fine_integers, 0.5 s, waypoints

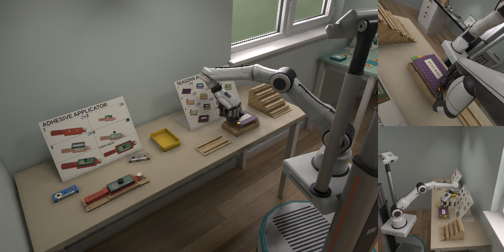R 528 318 57, 0 1 -100, -76 -65 -1, 12, tips 24 43 155, 25 91 156, 9 62 105, -14 57 94, -31 56 84. Base. Camera -726 951 924, 80 -24 -54, -32 -95 -4
52837,31765,5696,-28490,13022,84,1238,2404,4262,15453,2470,9083,15632,914,6178,10518,-1379,5704,9384,-3059,5578,8441,0,0,0

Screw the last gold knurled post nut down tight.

52738,31708,5636,-30582,7530,-22,827,2411,4236,15432,2544,8220,15647,907,6221,10492,-1381,5706,9385,-3034,5579,8455,7,40,0
